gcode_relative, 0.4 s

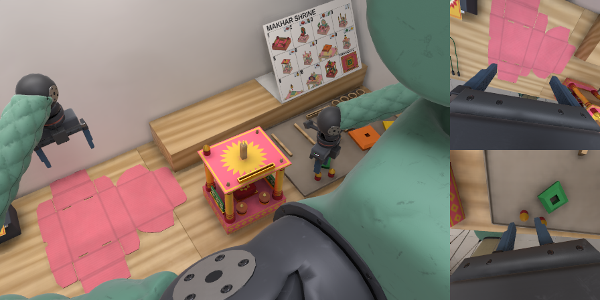R 504 -389 75, 0 0 -100, 26 -96 0, 39. L 809 301 318, 0 0 -100, 0 -100 0, 110. Base. Camera 7 294 1043, 57 -35 -74, -56 -83 -4

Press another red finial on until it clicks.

T1 G91 G1 X-0.5 Y-0.1 Z-3.9
